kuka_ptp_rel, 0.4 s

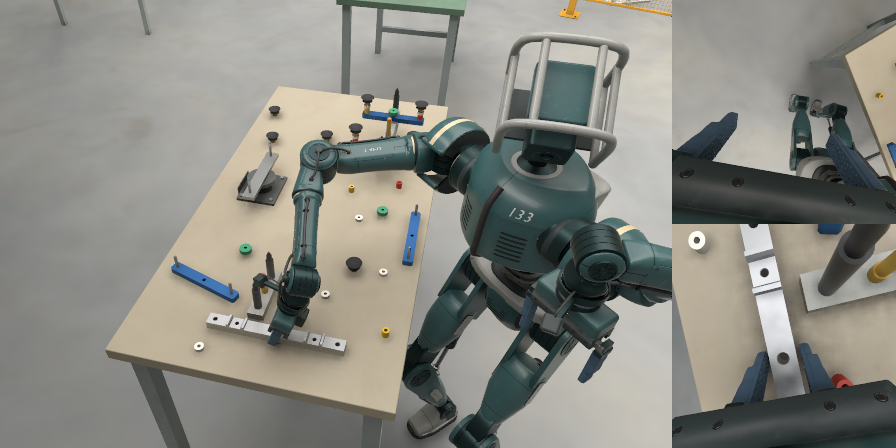R joints 91 28 -110 84 73 -75 -72, 557 -184 18, 24 -24 -94, -72 -69 0, 39. L joints 3 123 31 119 -45 99 -138, 289 300 344, 0 0 -100, 0 -100 0, 110. Torso joints 402. Base. Camera 858 547 1065, -40 -63 -67, -85 53 1

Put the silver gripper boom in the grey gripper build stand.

R: PTP_REL {A1 0.39, A2 0.14, A3 0.22, A4 0.29, A5 0.25, A6 -0.41, A7 -0.09}
R: GRIP(0.0)
